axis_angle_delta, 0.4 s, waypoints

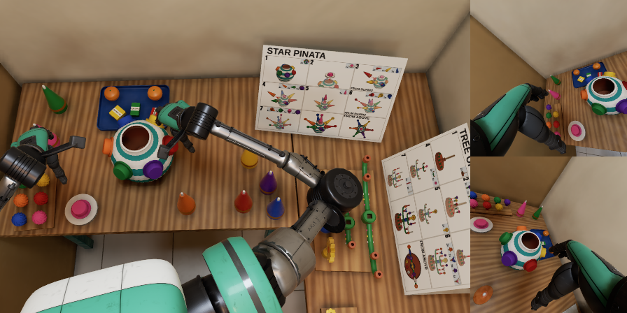R 462 -233 303, 0 -1 -100, 94 34 0, 96, tips 15 -12 123, 21 106 124, 4 106 125, -13 107 122, -28 104 102. L 482 43 404, 0 0 -100, -100 0 0, 96, tips 15 12 123, 21 -106 124, 4 -106 125, -13 -107 122, -28 -104 102. Base. Camera -40 -160 1312, 35 -17 -92, -45 -89 0

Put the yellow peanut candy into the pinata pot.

right position: 0.0 0.0 0.0; rotation: 0.45 0.20 -0.87 0.1
left position: 0.0 0.0 0.0
base: 2.0 -0.5 -3.0
